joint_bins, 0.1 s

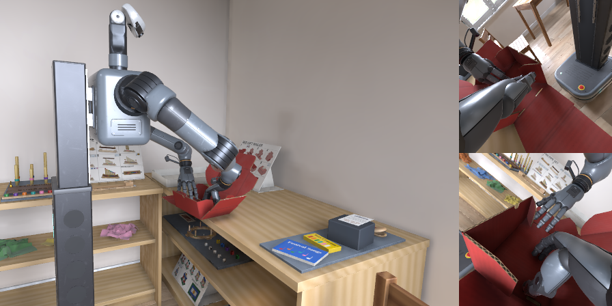R joints 43 34 -70 92 80 -49 -42, 451 27 780, -6 -1 -100, -10 99 0, 54, tips 17 11 124, 27 82 125, 6 82 124, -13 40 67. L joints 23 71 -55 115 83 -55 -59, 405 245 802, 2 21 -98, 12 97 21, 29, tips 58 -103 74, 33 -143 96, 6 -153 101, -22 -144 97. Torso joints 719. Base. Camera -182 -1169 1216, 51 85 -13, 86 -51 3

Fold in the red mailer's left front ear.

128 128 128 128 128 128 128 148 128 128 128 128 128 128 128 128 128 128 128 128 128 128 128 128 128 128 128 77 128 128 128 128 128 127 128 128 128 128 128 128 128 128 128 128
